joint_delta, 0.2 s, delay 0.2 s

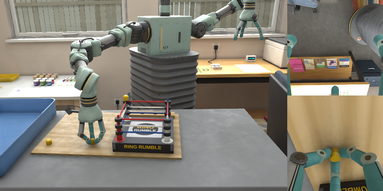R joints 69 68 -80 62 -119 93 38, 465 -581 27, 0 0 -100, -31 95 0, 15, tips 0 -16 145, 14 8 146, -12 7 146. L joints -6 114 33 125 -96 119 -85, 300 394 328, 0 0 -100, 0 -100 0, 142, tips 0 82 147, 71 -41 147, -71 -41 147. Torso joints 341. Base. Camera 1346 -809 528, -83 43 -34, 47 88 -2

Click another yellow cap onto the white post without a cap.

R514506498508493516496507t500527482i467480471m533481471 B500500500
